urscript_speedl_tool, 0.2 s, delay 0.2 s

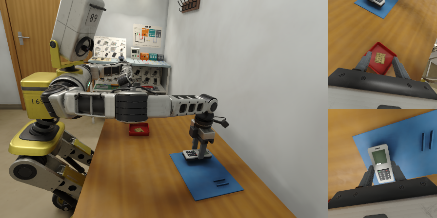R 177 423 607, 1 100 1, 28 1 -96, 47. L -99 390 824, 44 68 -59, -80 0 -60, 60. Base. Camera 1219, 4 38 92, 100 -9 0

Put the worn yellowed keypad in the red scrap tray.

speedl(in_tool([-0.004, 0.002, 0.020, 0.01, -0.01, -0.03]), a=5) # right
rq_move(107) # right
speedl(in_tool([0.010, 0.003, -0.035, 0.00, 0.00, 0.00]), a=5) # left
rq_move(117) # left
set_base([0.000, 0.000, 0.00])
